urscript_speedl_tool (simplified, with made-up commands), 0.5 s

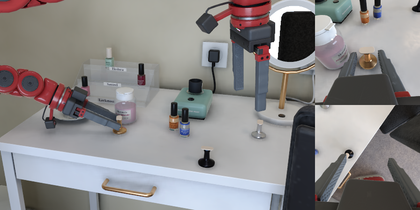R 172 248 661, 11 99 11, 24 8 -97, 80. L -110 418 899, 88 47 8, 9 0 -100, 40. Camera 446, 0 38 92, 100 0 0

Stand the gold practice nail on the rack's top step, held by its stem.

right: speedl(in_tool([0.000, 0.000, 0.000, 0.00, 0.00, 0.00]), a=5)
right: rq_move(0)
left: speedl(in_tool([0.001, -0.002, 0.000, 0.00, 0.00, 0.00]), a=5)
left: rq_move(255)
